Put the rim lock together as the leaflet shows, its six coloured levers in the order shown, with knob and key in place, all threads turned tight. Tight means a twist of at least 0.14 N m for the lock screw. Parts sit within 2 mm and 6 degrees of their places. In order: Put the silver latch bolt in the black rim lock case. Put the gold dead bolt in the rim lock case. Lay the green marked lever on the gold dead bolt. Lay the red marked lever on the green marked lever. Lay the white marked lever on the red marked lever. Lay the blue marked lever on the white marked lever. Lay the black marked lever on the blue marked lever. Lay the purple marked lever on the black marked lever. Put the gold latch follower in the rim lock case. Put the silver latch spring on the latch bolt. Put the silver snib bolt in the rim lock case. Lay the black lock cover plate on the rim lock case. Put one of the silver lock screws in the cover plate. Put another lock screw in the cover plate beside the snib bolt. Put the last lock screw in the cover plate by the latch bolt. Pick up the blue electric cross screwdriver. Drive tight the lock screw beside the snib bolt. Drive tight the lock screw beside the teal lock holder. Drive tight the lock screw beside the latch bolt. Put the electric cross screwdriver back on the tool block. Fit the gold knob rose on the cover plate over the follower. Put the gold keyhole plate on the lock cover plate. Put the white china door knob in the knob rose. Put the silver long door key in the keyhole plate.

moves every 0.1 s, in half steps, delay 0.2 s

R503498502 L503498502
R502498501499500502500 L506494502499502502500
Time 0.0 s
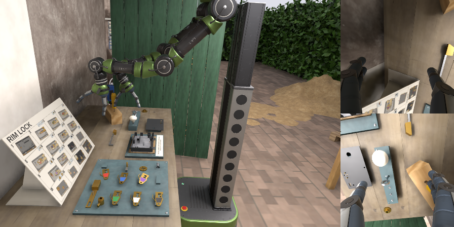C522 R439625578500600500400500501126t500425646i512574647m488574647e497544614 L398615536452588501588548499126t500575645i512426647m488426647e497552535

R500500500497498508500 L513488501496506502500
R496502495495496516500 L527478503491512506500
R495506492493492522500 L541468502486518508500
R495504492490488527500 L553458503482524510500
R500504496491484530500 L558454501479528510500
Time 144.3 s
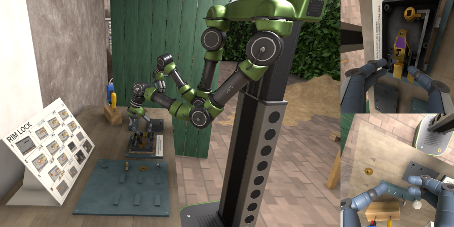C522 R486612610500600500550500413037t500472630i512527631m488527630e554613569 L471640524534594501406534497045t500532645i512469646m488470647e544598484

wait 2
Rt500498502i500502502m500502502
Rt500487510i500512510m500512510
Rt500470517i500529517m500529517
Rt500460514i500536514m500536514
Rt500467506i500531507m500531507
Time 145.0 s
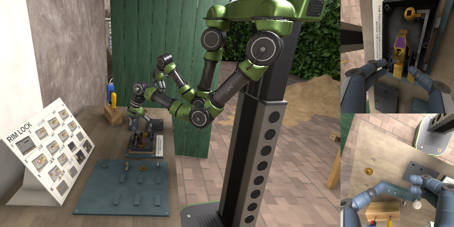C522 R486611610500600500550500413062t500460640i512539641m488539641e554613569 L471640524534594501406534497045t500532645i512469646m488470647e544598484

Rt500481500
Rt500491499i500511499m500511499
hold
hold
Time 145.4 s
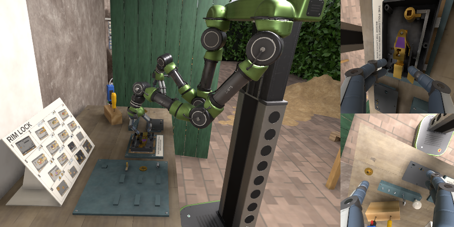C522 R486611610500600500550500413126t500426646i512571647m488571647e554613569 L471640524534594501406534497045t500532645i512469646m488470647e544598484

R503500489500498500500t500509500i500491500m500491500 L506492495
R504504475500494500500t500512500i500488500m500488500 L509484486499496501500
R507508451500490500500i500489499m500489499 L521476464497490503500
R506512429500486500500t500509499i500490499m500490499 L534472439493482504500
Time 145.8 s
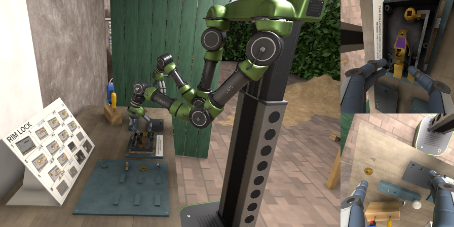C522 R486612609500600500551500414117t500432646i512566647m488566647e554613569 L471639523534594501406534496045t500532645i512469646m488470647e544598483

R508514414500482500500t500510499i500489499m500489499 L551472413491476505500
R509516408500480500500t500511500i500488500m500488500 L559474395490470507500
R509518406500480500500t500511500i500487500m500487500 L563476385490466507500
R509518406499480501500t500512500i500487500m500487500 L563476385488466508500
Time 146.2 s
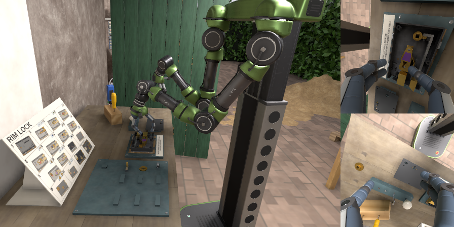C522 R487614596500600500559500419092t500444646i512553646m488553646e562613566 L478635511531595501406530483045t500532645i512469646m488470647e552603477

R509518406499480501500t500511500i500488500m500487500 L565476384487466506500
R509518406499480501500t500511500i500488500m500488500 L565478384488466505500
R509518406499480501500t500512500i500488500m500488500 L565478384490464507500
R509518406500480500500t500512500i500488500m500488500 L565478384490464507500
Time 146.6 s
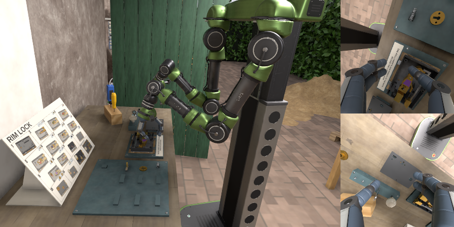C522 R488618580500600500568500427064t500457646i512539646m488538646e569613566 L489631491526597501411524462045t500532645i512469646m488470647e563609469

R507518404500480500500t500512500i500488500m500488500 L565478384490464507500
R509518406499480499500t500512500i500488500m500488500 L565478384490464507500
R507518407497480500500t500513500i500489500m500490500 L565478384490464507500
R507518407497480500500t500505499i500497500m500497500 L565478384491464508500
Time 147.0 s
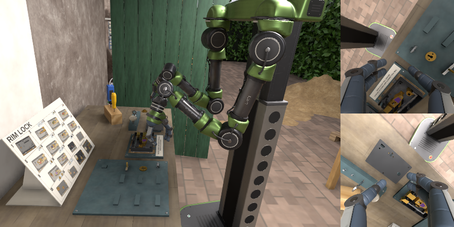C522 R489621564500600501576500435036t500471646i512525647m488524646e572612569 L499627471521598501420518443045t500532645i512469646m488470647e575612463

R507518407499480501500t500514495i500490497m500489497 L565478384491466508500
R509518406500480500500t500504499i500497500m500498500 L565478384493466507500
R509518406500480500500t500513496i500490497m500490497 L565478384493464507500
R507518407499480499500t500497502i500502501m500502501 L563478385493464507500
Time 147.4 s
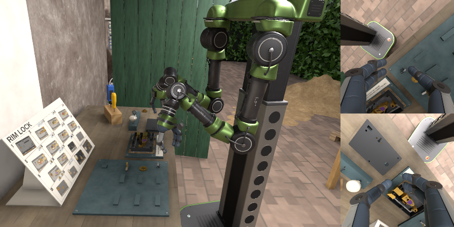C522 R490624547500600501584500445014t500484643i512516645m488515645e570612571 L510624451516599501433512427045t500532645i512469646m488470647e585613459

R507518407497480500500t500503499i500496499m500496499 L563478385493464507500
R507518407497480500500t500494503i500504502m500504502 L563478385493464507500
R507518407499480501500 L565478384494464508500
R507516407499480501500 L565478384494464508500
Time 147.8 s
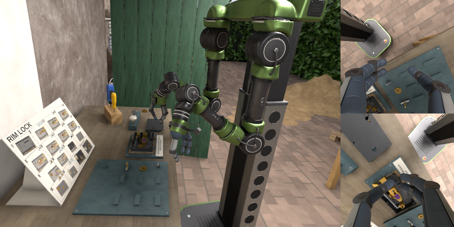C522 R490628531500600500589500455011t500485644i512514645m488514645e566613570 L521620431512599501450507413045t500532645i512469646m488470647e592613460

R509516408500480500500 L564478383495464507500
R509518408499480499500i500501500m500501500 L564478383495464507500
R507518407499480499500 L562478384495464507500
R507518407497480500500 L563478385495464507500
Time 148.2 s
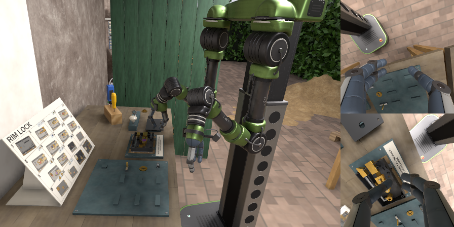C522 R491631515500600501594500466018t500482646i512517647m488517647e560613566 L531616411507600502470503405045t500532645i512469646m488470647e592613461

R507518407499480501500 L563478388495466507500
R509518408499480501500 L560478394497468506500
R509518408500480500500 L546482414497474506500
R509516408499480499500 L533486438498480504500
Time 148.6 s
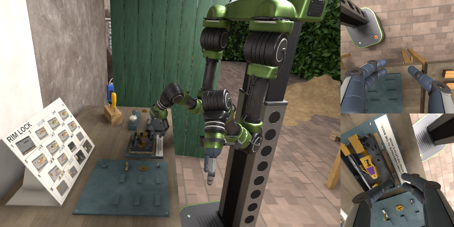C522 R492634499500600501597500478018t500482646i512517646m488517646e556613559 L542613392502600501490501400045t500532645i512469646m488470647e587613457

R509518408499480499500 L519492467
R507518410497482500500
R507518410499480501500 L504498499
R507516410499480501500
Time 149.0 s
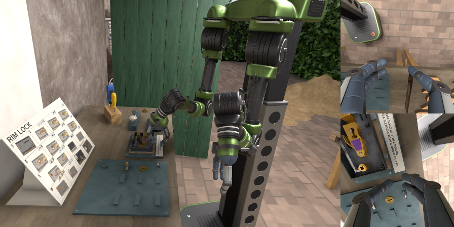C522 R493638483500600501599500489018t500482646i512517646m488517646e552611550 L546611384500600501499501400045t500532645i512469646m488470647e585613453

R507520415497482500500
R506522424497484500500
R505522446499488499500
R503520468
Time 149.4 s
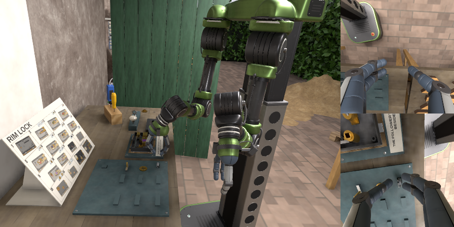C522 R494641467500600500600500500018t500482646i512517646m488517646e549609542 L546611384500600500499500400045t500532645i512469646m488470647e585613453

R502512487
R502506496499498501500
hold
hold
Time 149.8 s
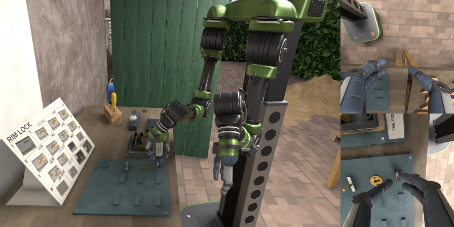C522 R495644463500600500600500504018t500482646i512517647m488517646e548608539 L546611384500600500499500400045t500532645i512469646m488470647e585613453

hold
hold
hold
R501498504
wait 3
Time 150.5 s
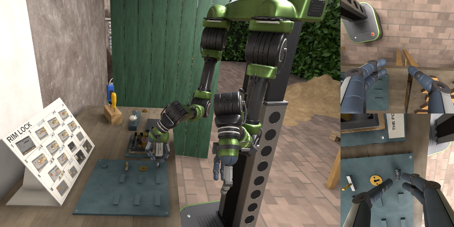C522 R495644463500600500600500504018t500482646i512517646m488517646e548608540 L546611384500600500499500400045t500532645i512469646m488470647e585613453

hold
hold
L501498504
hold
hold
L501498504
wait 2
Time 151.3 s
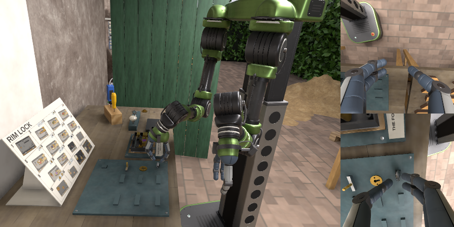C522 R495644463500600500600500504018t500482646i512517646m488517646e548608540 L546611384500600500499500400045t500532645i512469646m488470647e585613453

R501502501
R503506503
R503516503
R504524504500502500500
R503530503
R503530503
